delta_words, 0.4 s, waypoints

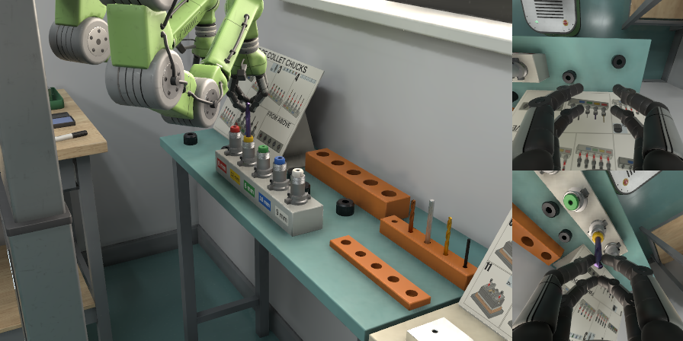R -21 439 1458, 3 97 25, -99 0 12, 7, tips 18 -10 147, 18 13 147, -18 6 145, -18 -6 145. L -142 468 1719, 1 100 0, -45 0 89, 42, tips 18 29 146, 18 -29 147, -18 -29 146, -18 29 146. Base. Camera 655, 0 39 92, 100 1 0

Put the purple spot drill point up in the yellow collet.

R down 5 close 7t500510496i500484493m500490495r500510495 L close 1t500500500i500500500m500501500r500500500 B500500500
